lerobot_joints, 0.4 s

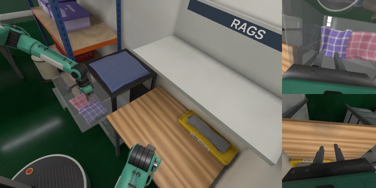R joints 36 36 -50 94 44 -68 11, 642 -197 914, 37 22 -91, -51 86 0, 32. L joints 26 53 -60 101 60 -61 55, 474 279 817, 7 -25 -97, -25 93 -25, 33. Torso joints 801. Base. Camera 464 -350 1575, 34 56 -76, 90 -42 9
{"right_j1.pos": 35.7, "right_j2.pos": 36.3, "right_j3.pos": -50.2, "right_j4.pos": 93.9, "right_j5.pos": 44.2, "right_j6.pos": -68.0, "right_j7.pos": 11.1, "right_grip.pos": 29, "left_j1.pos": 26.3, "left_j2.pos": 53.1, "left_j3.pos": -59.6, "left_j4.pos": 100.8, "left_j5.pos": 59.7, "left_j6.pos": -60.9, "left_j7.pos": 55.1, "left_grip.pos": 30, "t1.pos": 801.1, "forward.pos": 0.0, "left.pos": 0.0, "turn_left.pos": 0.0}

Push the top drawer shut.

{"right_j1.pos": 35.7, "right_j2.pos": 36.3, "right_j3.pos": -50.2, "right_j4.pos": 93.9, "right_j5.pos": 44.2, "right_j6.pos": -68.0, "right_j7.pos": 11.0, "right_grip.pos": 29, "left_j1.pos": 27.3, "left_j2.pos": 55.9, "left_j3.pos": -59.1, "left_j4.pos": 104.4, "left_j5.pos": 59.5, "left_j6.pos": -64.7, "left_j7.pos": 57.0, "left_grip.pos": 30, "t1.pos": 801.1, "forward.pos": 0.0, "left.pos": 0.0, "turn_left.pos": 0.0}
